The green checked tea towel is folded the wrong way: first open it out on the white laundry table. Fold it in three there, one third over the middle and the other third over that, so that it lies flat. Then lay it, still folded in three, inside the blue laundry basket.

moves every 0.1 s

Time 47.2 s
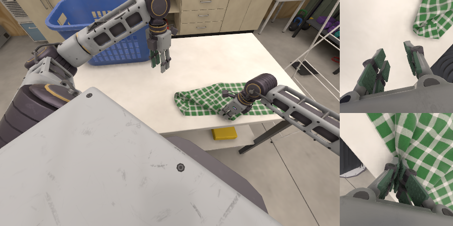C558 R567642338485598514568500574002e625574242 L487600376500600500580500440044e400576339

hold
R496486501499504502500
R491473503498509504500
R486462505496512506500
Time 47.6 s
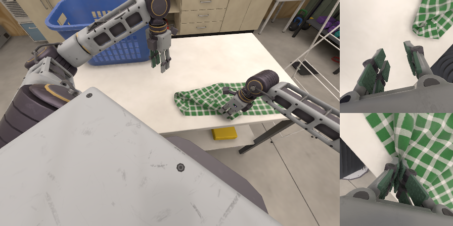C558 R565637339483598514572503569002e624573243 L487600376500600500580500440044e400576339

R482460506495513507500
R475460507494514508500
R468466508494514509500
R461476508494514510500
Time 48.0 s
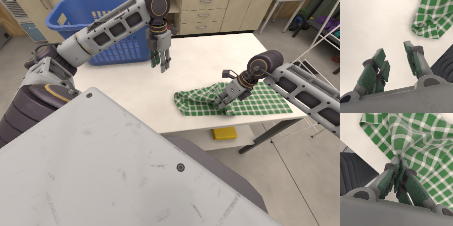C558 R555622342475596510583517553002e621570249 L487600376500600500580500440044e400576339

R457483508493514510500
R455488507493513511500
R456490507493512511500
R462492506494510509500
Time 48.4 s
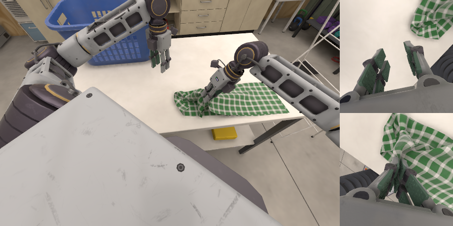C558 R537617345462592505588534534002e613572257 L487600376500600500580500440044e400576339

R471493504496507507500
R484496501498504504500
R495498499
hold
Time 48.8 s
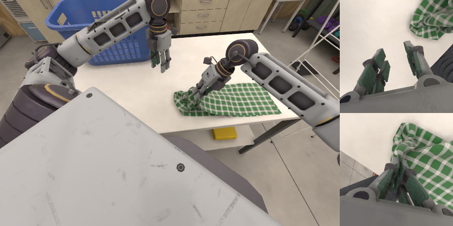C558 R529615347457590504587541527002e609573260 L488600376500600500580500440044e400576339

hold
hold
hold
R501499499
